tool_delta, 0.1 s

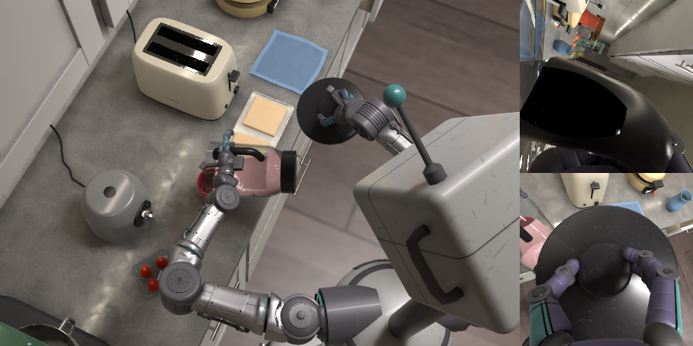R 177 1098 638, -32 74 59, 62 -30 72, 41, tips 0 -30 96, 8 20 96, -8 26 97. L -31 1242 650, 9 -1 100, -34 -94 3, 0, tips 0 -4 90, 8 25 29, -8 26 29. Camera 1519, 3 92 40, 100 -3 0

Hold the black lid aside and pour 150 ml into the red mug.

R500500499500500500485t500519496i500487496m500481495 L500501500502501498500t500498499i500467484m500466484
